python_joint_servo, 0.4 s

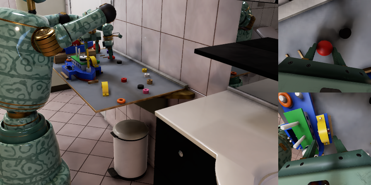R joints 128 7 -104 96 -97 93 -28, 472 24 903, 0 -1 -100, 99 -10 0, 55. L joints 109 18 -108 54 -101 84 -29, 699 162 806, 11 -8 -99, -62 -79 0, 51. Torso joints 182. Base. Camera -289 -1381 1331, 58 71 -40, 78 -62 2
right.servo_j([2.229, 0.130, -1.820, 1.683, -1.699, 1.616, -0.483])
right.gripper.move(0.055)
left.servo_j([1.910, 0.312, -1.888, 0.934, -1.761, 1.461, -0.498])
left.gripper.move(0.051)
torso.move(0.182)
base.move(0.000, 0.000, 0.000)

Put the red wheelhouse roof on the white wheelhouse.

right.servo_j([2.350, 0.408, -1.826, 1.872, -1.662, 1.690, -0.669])
left.servo_j([2.047, 0.438, -1.875, 1.404, -1.790, 1.484, -0.428])
left.gripper.move(0.047)
